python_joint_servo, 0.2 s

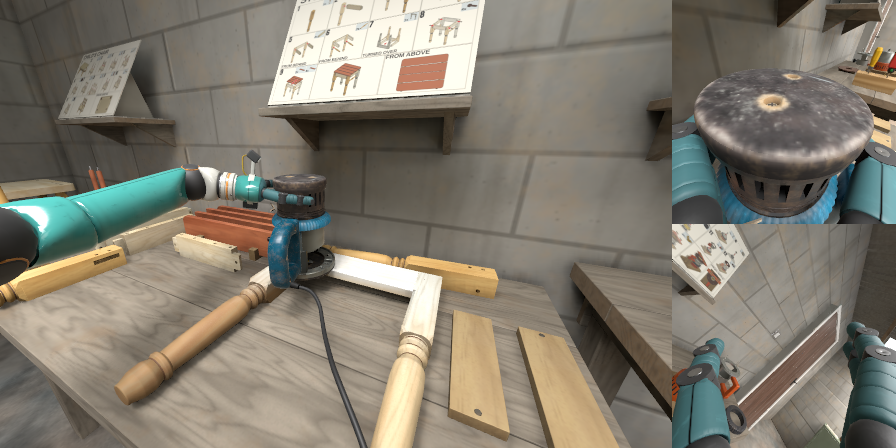R joints 7 32 38 127 23 -18 49, 463 -517 1157, 89 -20 41, -45 -47 76, 126, tips 0 -75 146, 12 74 147, -12 74 147. L joints 13 47 30 74 118 -63 14, 510 520 909, 83 -54 -16, -54 -84 3, 101, tips 0 59 146, 12 -59 146, -12 -60 147. Torso joints 453. Base. Head 46 19. Camera 172 68 1038, 66 68 -33, 72 -70 0
right.servo_j([0.116, 0.557, 0.667, 2.216, 0.407, -0.316, 0.862])
right.gripper.move(0.126)
right.move_thumb(0.000, -0.075, 0.146)
right.move_index(0.012, 0.074, 0.147)
right.move_middle(-0.012, 0.074, 0.147)
left.servo_j([0.220, 0.825, 0.527, 1.300, 2.057, -1.105, 0.240])
left.gripper.move(0.101)
left.move_thumb(0.000, 0.059, 0.146)
left.move_index(0.012, -0.059, 0.146)
left.move_middle(-0.012, -0.060, 0.147)
torso.move(0.453)
base.move(0.000, 0.000, 0.000)
head.move(0.800, 0.339)

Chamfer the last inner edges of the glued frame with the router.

right.servo_j([0.110, 0.558, 0.670, 2.214, 0.412, -0.310, 0.864])
left.servo_j([0.210, 0.839, 0.525, 1.323, 2.057, -1.098, 0.272])
left.gripper.move(0.086)
left.move_thumb(0.000, 0.026, 0.145)
left.move_index(0.012, -0.032, 0.148)
left.move_middle(-0.012, -0.033, 0.148)
